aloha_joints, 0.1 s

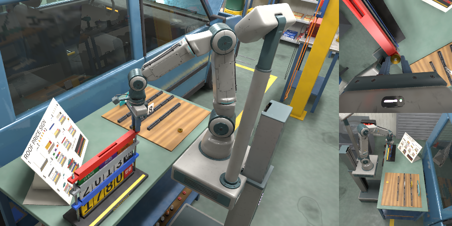R joints -19 6 22 120 -3 54 163, 352 244 1127, 0 0 -100, 86 -51 0, 29. Torso joints 599. Base. Camera -256 1067 1905, 40 -72 -56, -84 -53 9
[-0.331, 0.105, 0.386, 2.097, -0.047, 0.951, 2.848, 0.26, 0.599, 0.000, 0.000, 0.000]

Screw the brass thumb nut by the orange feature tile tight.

[-0.332, 0.104, 0.386, 2.095, -0.047, 0.953, 2.853, 0.00, 0.599, 0.000, 0.000, 0.000]
